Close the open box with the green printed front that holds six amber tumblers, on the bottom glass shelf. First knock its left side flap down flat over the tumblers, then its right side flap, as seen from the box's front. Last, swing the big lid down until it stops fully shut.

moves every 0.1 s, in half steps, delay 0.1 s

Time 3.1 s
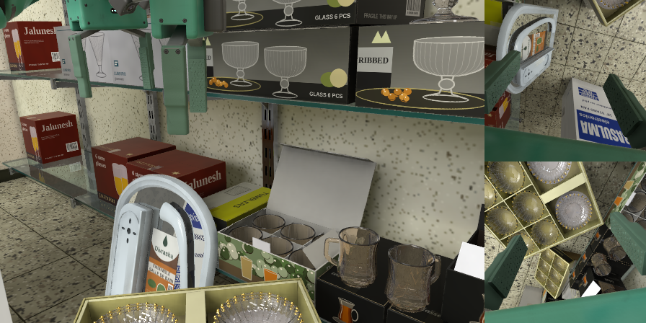C517 R483526373497600504510497599104e436495296 L449522420502600499430501429104e363493393

hold
R508516507503494497500
R525542515507484492500
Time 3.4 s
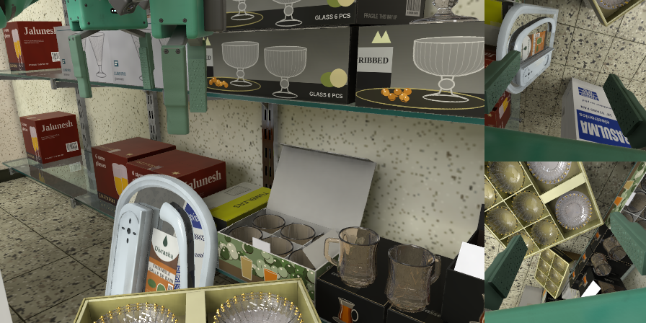C517 R483526373497600504510497599104e436495296 L449522420502600499430501429104e363493393

R537566529510476486500
R542576541513472483500
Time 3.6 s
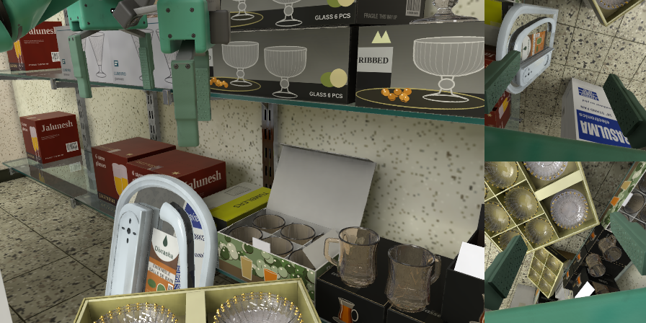C517 R484529374499600505505495600104e436499297 L449522420502600499430501429104e363493393

R541578553514468481500
R539576561514468479500
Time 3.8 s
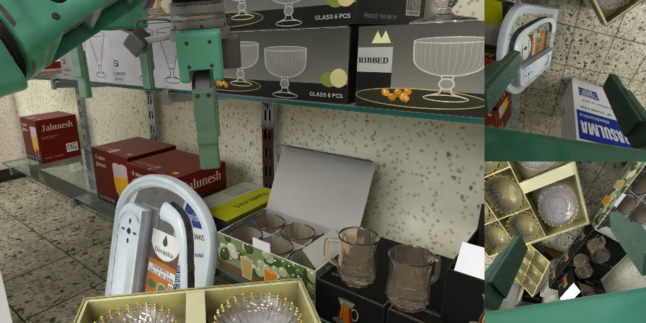C517 R489536378503599509496491599104e437505298 L449522420502600499430501429104e363493393

R534572570513468477500
R530566575513468477500
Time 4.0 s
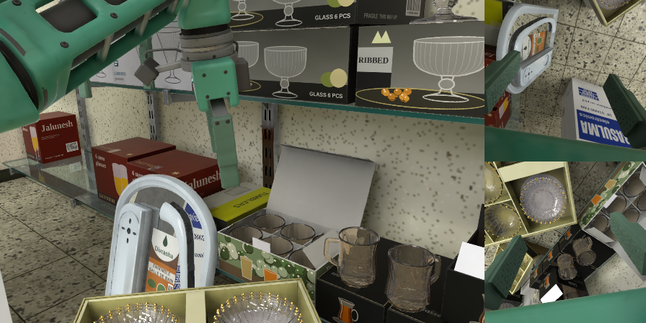C517 R492544383508599514484487598104e438510299 L449522420502600499430501429104e363493393

R527562581511468476500
R525558586511468476500
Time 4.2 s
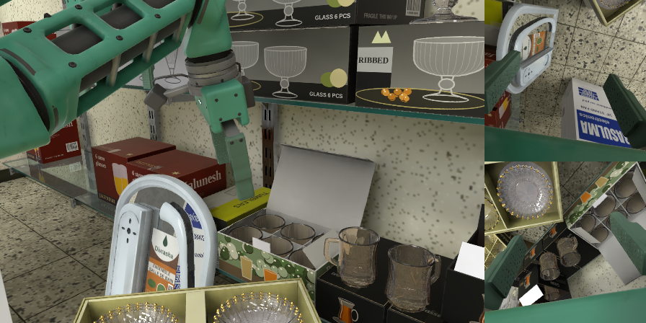C517 R496552392515597521470484594104e439513300 L449522420502600499430501429104e363493393

R523554588509468476500
R520550591509470476500
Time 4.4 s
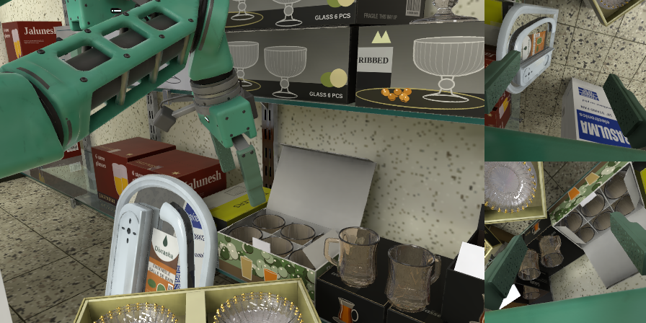C517 R499558401520595525459485590104e441515302 L449522420502600499430501429104e363493393

R517548592508470473500
R517546594508470473500
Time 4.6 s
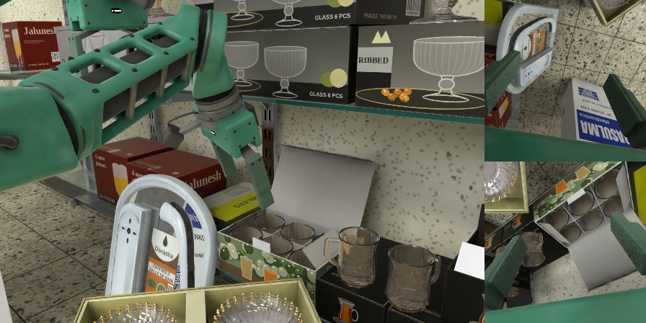C517 R501562409525592530449486585104e443517305 L449522420502600499430501429104e363493393

R518546595506470471500
R518544595506472471500
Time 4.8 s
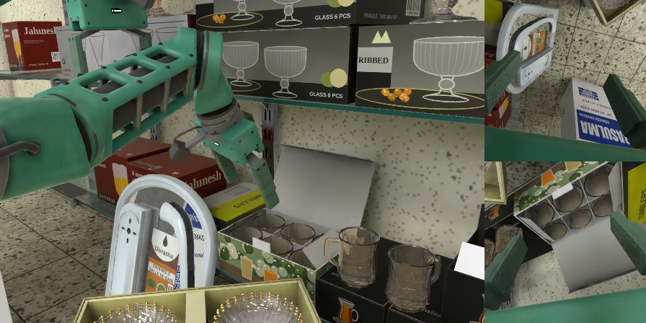C517 R502567418530589535440490579104e445518309 L449522420502600499430501429104e363493393

R521544592506472471500
R524544588504474472500
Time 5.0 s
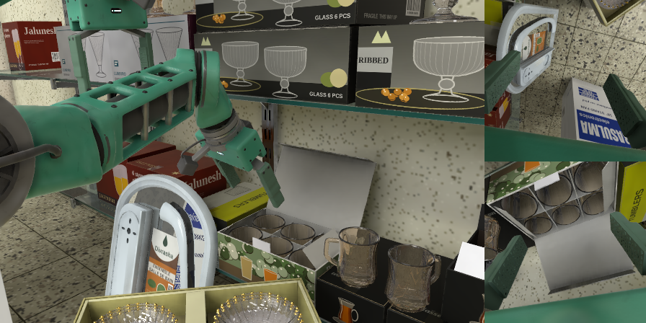C517 R505571427535585539432495573104e447519314 L449522420502600499430501429104e363493393

R527544579503476474500
R527540564503480476500
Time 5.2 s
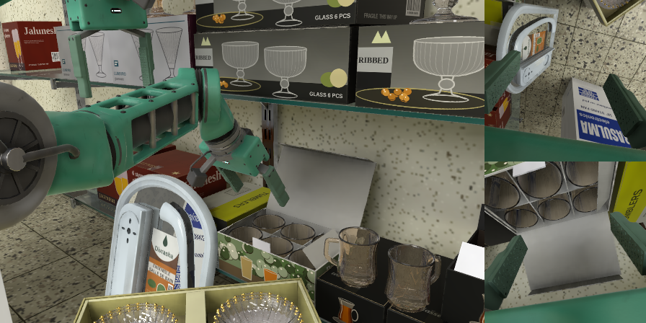C517 R507576436540581543425501567104e449519319 L449522420502600499430501429104e363493393

R521530542503486482500
hold
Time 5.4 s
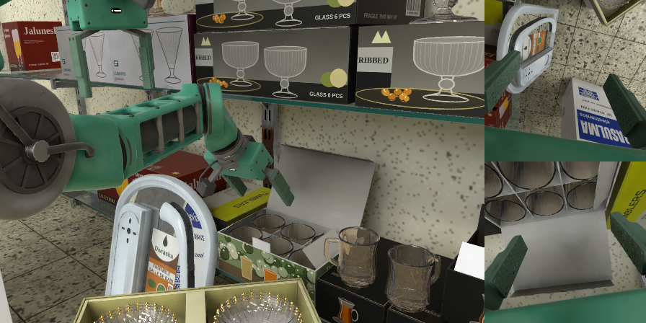C517 R510579442543578546422507562104e450519323 L449522420502600499430501429104e363493393

R501504502501498498500
R499502498
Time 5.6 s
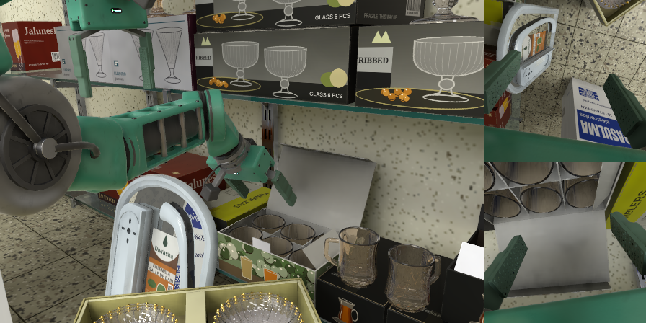C517 R511580443544576547421508560104e451519325 L449522420502600499430501429104e363493393

hold
R501504502
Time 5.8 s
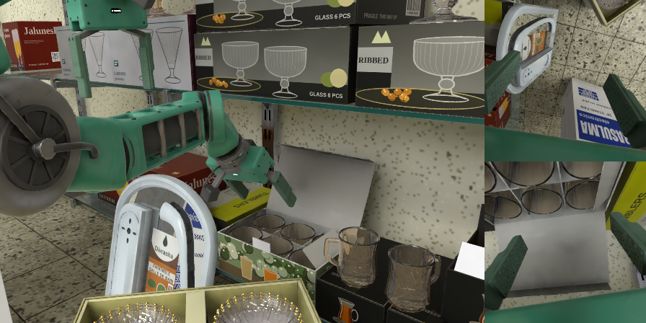C517 R511581443544577547421508560104e451519325 L449522420502600499430501429104e363493393

R505520506
R506538508
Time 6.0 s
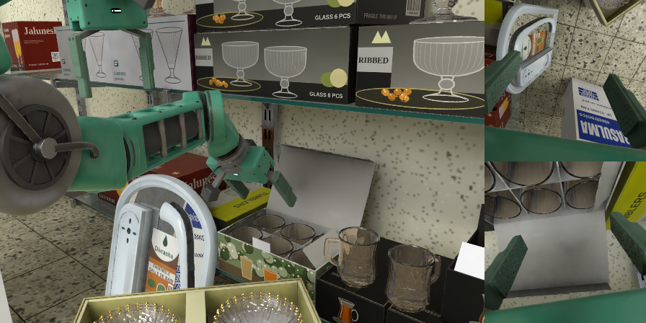C517 R511581443544577547421508560104e451519325 L449522420502600499430501429104e363493393

R508552509
R511558505
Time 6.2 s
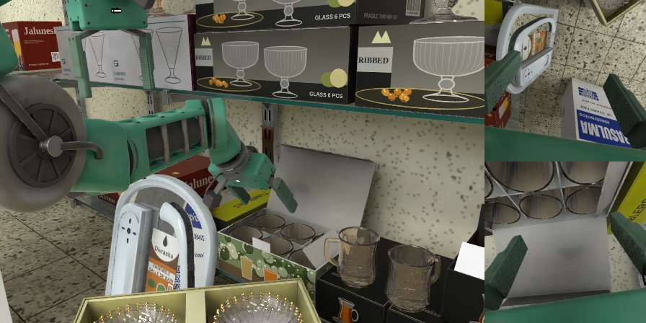C517 R512585444544577547421508560104e451519326 L449522420502600499430501429104e363493393

R511558499
R510548493
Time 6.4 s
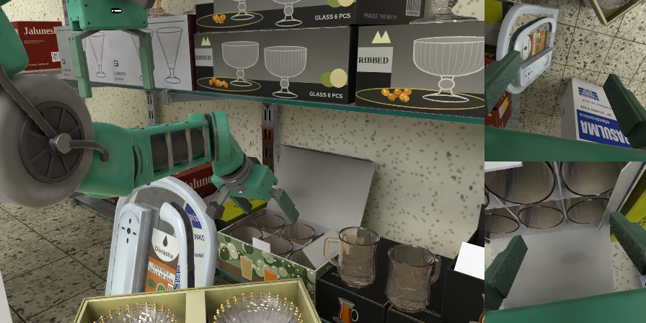C517 R512590444544577547421508560104e452519328 L449522420502600499430501429104e363493393

R506532493
R504510495
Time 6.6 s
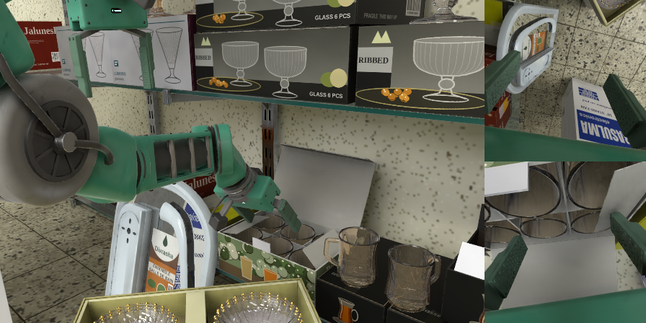C517 R514596444544577547421508560104e453519329 L449522420502600499430501429104e363493393

R508476494501504502500
R521450483504510507500
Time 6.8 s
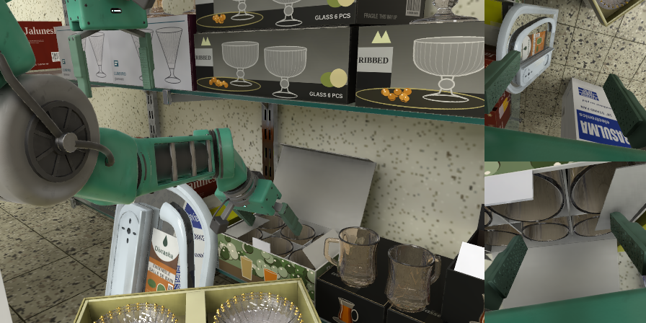C517 R514596443544577547421508560104e453519330 L449522420502600499430501429104e363493393

R543440467507516512500
R562452449508522515500
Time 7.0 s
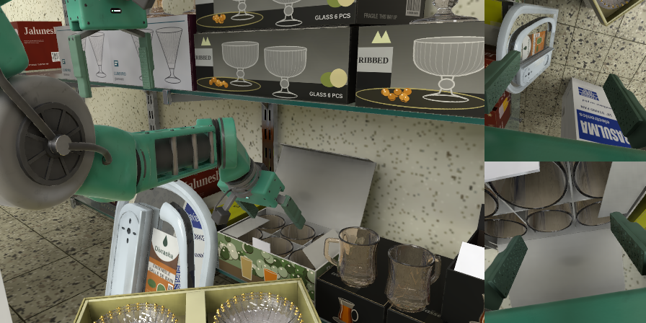C517 R516590442543577547423504564104e453519328 L448522420502600499430501429104e363493393

R566474446508522515500
R559496455508520515500
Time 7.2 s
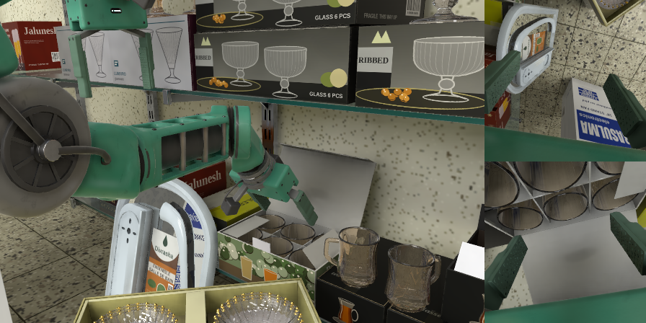C517 R523586436543578546428499569104e453519325 L449522420503600499430501429104e363493393

R534520475505512510500
R510538493
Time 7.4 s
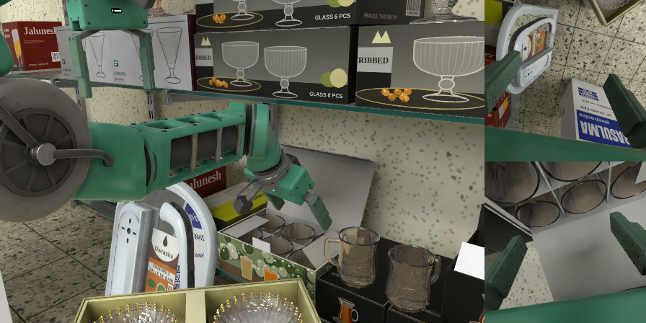C517 R528586432542579546432493573104e453519324 L449522420503600499430501429104e363493393

R492552506500502500500
R486552513
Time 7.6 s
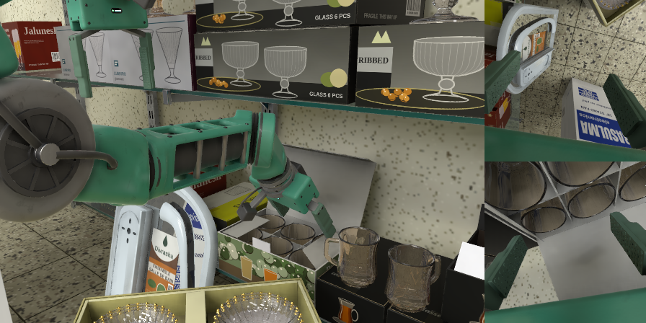C517 R528590432541579545433492574104e454519324 L449522420503600499430501429104e363493393

R489540509
R496514505501500498500
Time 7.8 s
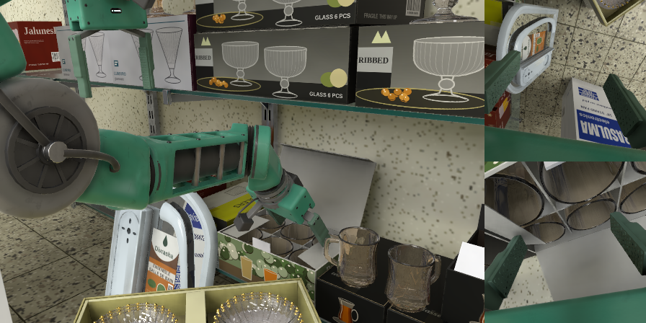C517 R527594433542579545434492574104e454520326 L449522420502600499430501429104e363493393

R499478504507496490500
R496448507514494481500
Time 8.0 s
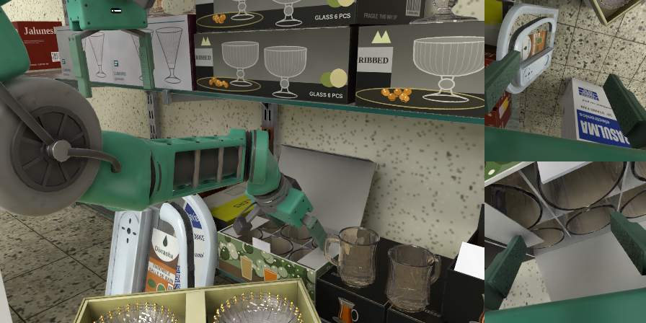C517 R527596434542578545434493574104e455520326 L449522420502600499430501429104e363493393

R490428514518492472500
R487422517522494467500
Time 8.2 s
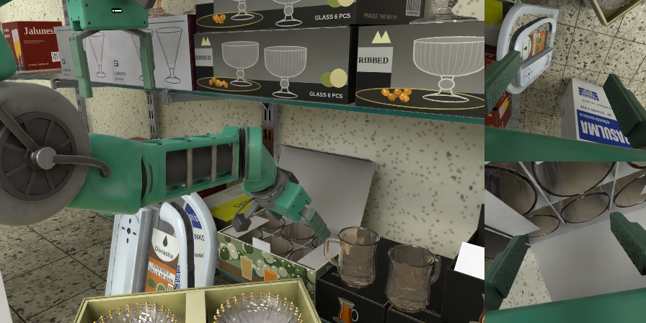C517 R526590434547573550431494572104e453520324 L449522420502600499430501429104e363493393

R485422523526494466500
R488420526528496467500
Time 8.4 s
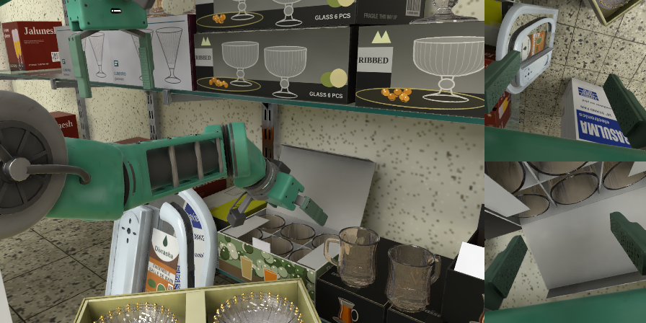C517 R525583436553563556429497571104e450521320 L448522420502600499430501429104e363493393

R492420527528496467500
R500418527528498467500
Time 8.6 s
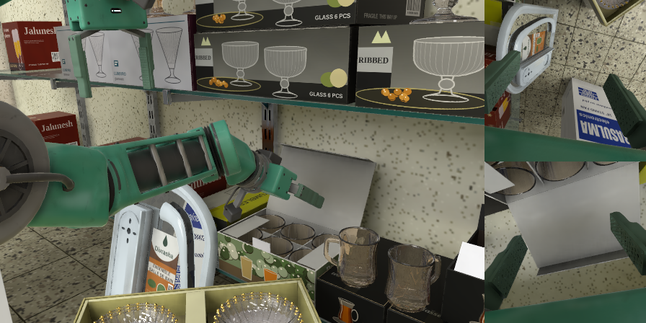C517 R524575439559551563428498569104e448521316 L449522420502600499430501429104e363493393

R513414535530498467500
R529416544530498469500
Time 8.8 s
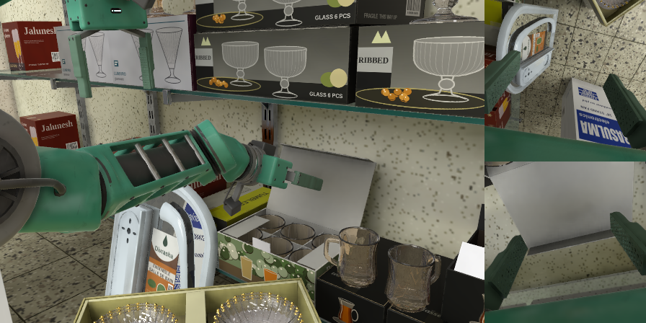C517 R524567441563539567427500569104e447522314 L449522420502600499430501429104e363493393

R551430562526498476500
R568452576517498484500
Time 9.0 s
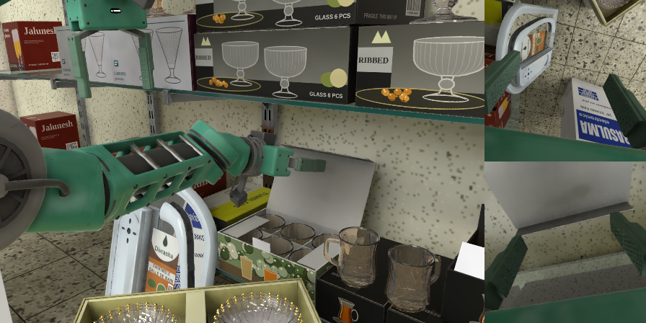C517 R527560446566525571427500568104e448522316 L448522420502600499430501429104e363493393

R578474585509500492500
R576494582
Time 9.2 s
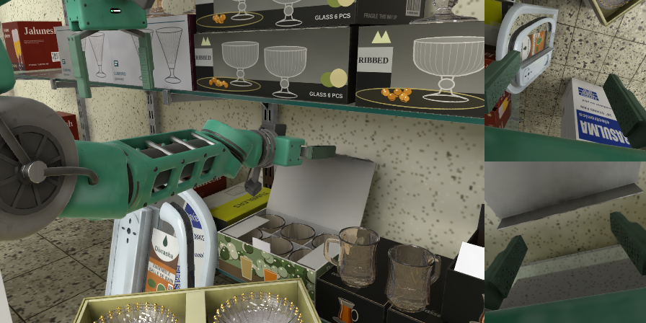C517 R534556453566519572426500568104e451522322 L448522420502600499430501429104e363493393

R572510577
R562524566495500503500
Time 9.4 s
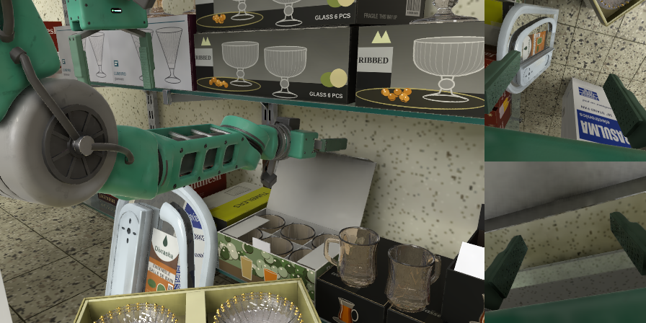C517 R541555461567518572427500568104e456520332 L449522420503600500430501429104e363493393

R548534551491500508500
R536538535489500509500
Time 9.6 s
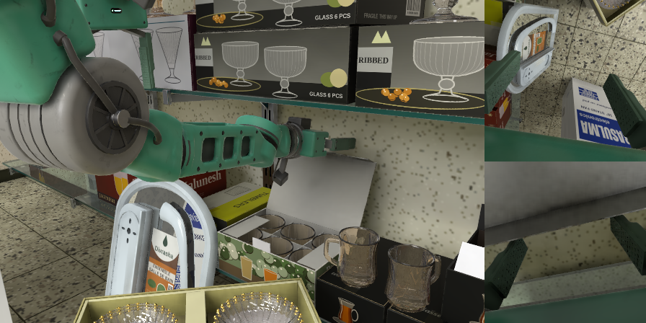C517 R546557466567518572426500568104e461517341 L449522420503600499430501429104e363493393

R518528518
hold
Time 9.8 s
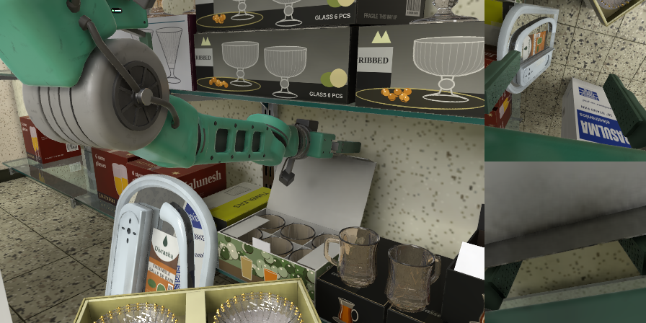C517 R550561471566524571426500568104e465513347 L449522420503600499430501429104e363493393

hold
R498502499
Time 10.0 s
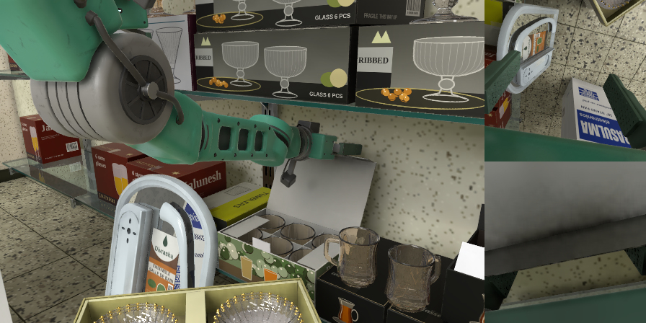C517 R551561471566524571426500568104e466512349 L449522420502600499430501429104e363493393

hold
hold
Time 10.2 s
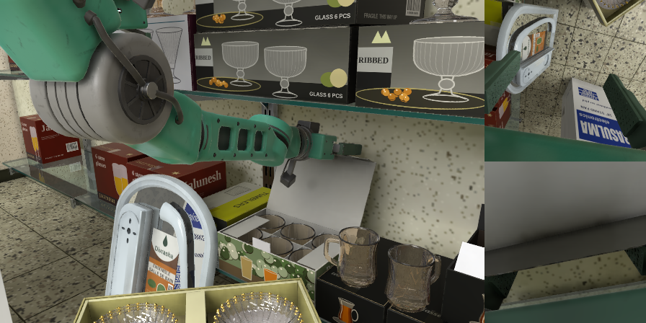C517 R551562471566524571426500568104e466512349 L449522420502600499430501429104e363493393

R497502497
R485502485499500502500
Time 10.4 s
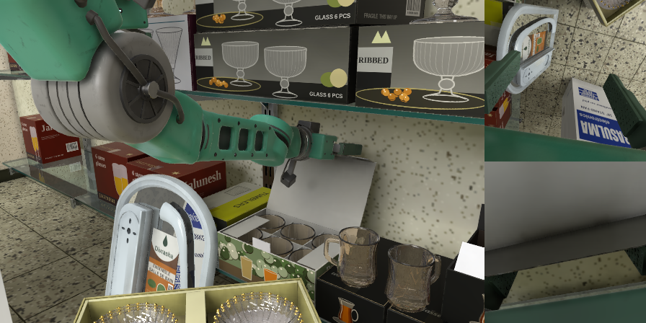C517 R551562471566524571426500568104e466512349 L449522420503600499430501429104e363493393

R473502471498500501500
R459498455494500505500
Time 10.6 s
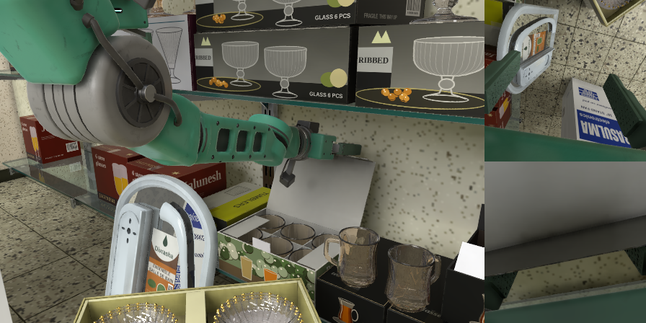C517 R550561470566525571427500568104e466513348 L449522420503600499430501429104e363493393

R449496446492500506500
R442494440491500508500
